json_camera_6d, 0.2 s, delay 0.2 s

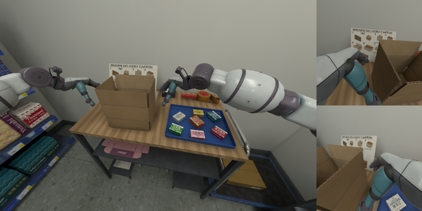R 28 -59 628, -60 64 48, -3 -62 79, 119, tips 21 -21 148, 30 126 154, 6 127 154. L -352 -57 624, 60 62 50, 3 61 -79, 119, tips 21 21 148, 30 -126 154, 6 -127 154. Base. Camera 535, 0 -79 -61
{"right": {"position": [0.028, -0.059, 0.628], "rotation": [-0.799, -0.457, -0.391, -0.031, -0.617, 0.786], "gripper": 0.119, "thumb": [0.021, -0.021, 0.148], "index": [0.030, 0.126, 0.154], "middle": [0.006, 0.127, 0.154]}, "left": {"position": [-0.352, -0.057, 0.624], "rotation": [0.799, -0.490, -0.347, 0.029, 0.609, -0.793], "gripper": 0.119, "thumb": [0.021, 0.021, 0.148], "index": [0.030, -0.126, 0.154], "middle": [0.006, -0.127, 0.154]}, "base": [0.000, 0.000, 0.000]}

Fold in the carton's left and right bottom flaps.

{"right": {"position": [0.032, -0.062, 0.618], "rotation": [-0.792, -0.481, -0.376, -0.003, -0.613, 0.790], "gripper": 0.098, "thumb": [0.021, -0.005, 0.153], "index": [0.030, 0.111, 0.155], "middle": [0.006, 0.110, 0.154]}, "left": {"position": [-0.355, -0.070, 0.626], "rotation": [0.789, -0.480, -0.384, -0.012, 0.613, -0.790], "gripper": 0.097, "thumb": [0.021, 0.005, 0.154], "index": [0.030, -0.111, 0.155], "middle": [0.006, -0.109, 0.155]}, "base": [0.000, 0.000, 0.000]}
